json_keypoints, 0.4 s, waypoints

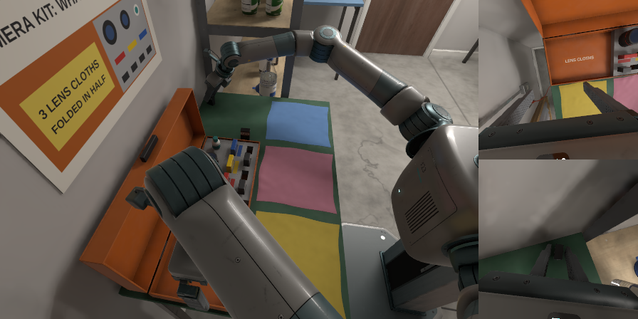R 831 -474 843, 46 -20 -87, -42 -91 0, 35. L 622 282 1019, 0 0 -100, 0 -100 0, 128. Base. Camera 535 423 1503, 12 -64 -76, -99 -16 -2
{"right": {"points": [776.3, -449.6, 946.6, 842.5, -448.9, 842.7, 819.4, -499.3, 842.5]}, "left": {"points": [622.0, 282.1, 1139.2, 621.9, 208.2, 1019.1, 621.8, 356.2, 1019.3]}, "base": [0.0, 0.0, 0.000]}

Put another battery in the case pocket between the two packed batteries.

{"right": {"points": [776.9, -449.3, 947.3, 841.7, -451.3, 843.3, 821.1, -496.2, 843.1]}, "left": {"points": [621.9, 282.2, 1139.2, 622.0, 208.2, 1019.1, 621.8, 356.2, 1019.2]}, "base": [-0.1, -0.1, 0.000]}
